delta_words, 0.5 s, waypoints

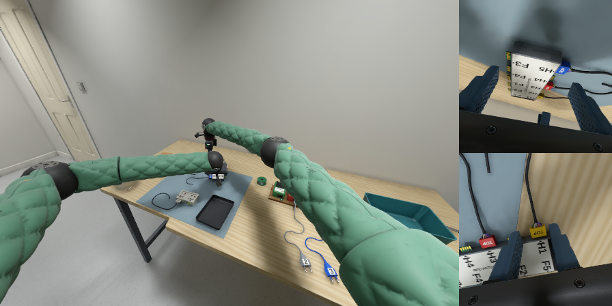R -128 530 911, -3 100 0, -1 0 100, 34. L -68 533 710, 0 79 61, -100 0 -1, 86. Camera 598, 0 49 87, 100 0 0

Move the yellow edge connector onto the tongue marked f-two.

R right 6 down 19 tipaway 0 L right 2 down 43 away 4 tipaway 0
